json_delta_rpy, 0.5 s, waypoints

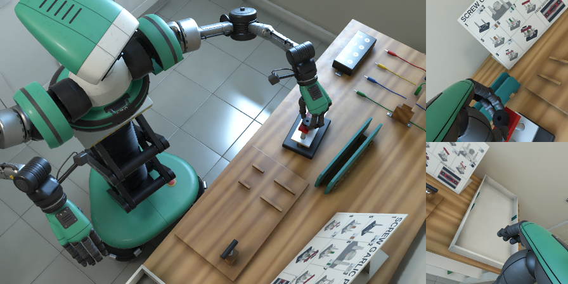R 458 -298 1168, 0 0 -100, 100 0 0, 96, tips 15 -12 123, 21 106 124, 4 106 125, -13 107 122, -28 104 102. L 536 409 1051, 1 0 -100, -98 17 -1, 21, tips 15 -27 124, 24 -64 125, 5 -62 125, -10 -42 56, -22 -42 51. Base. Camera 935 -289 2223, -39 32 -86, 65 76 -2

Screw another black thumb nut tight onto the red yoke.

{"right": {"position": {"x": -0.7, "y": -0.5, "z": 0.2}, "rotation": {"roll": 0.0, "pitch": -0.1, "yaw": 0.0}}, "left": {"position": {"x": -2.1, "y": -1.8, "z": -1.8}, "rotation": {"roll": 0.0, "pitch": 0.0, "yaw": -0.1}, "grip": 0.07, "thumb": {"thumb_x": 3.6, "thumb_y": -12.2, "thumb_z": -3.0}, "index": {"index_x": -1.1, "index_y": 7.9, "index_z": -2.2}, "middle": {"middle_x": 0.1, "middle_y": 5.2, "middle_z": -1.9}, "ring": {"ring_x": -0.5, "ring_y": 0.5, "ring_z": 0.5}, "little": {"little_x": 0.7, "little_y": 0.8, "little_z": 0.6}}, "base": {"forward": -0.2, "left": 0.0, "turn_left": 0.0}}
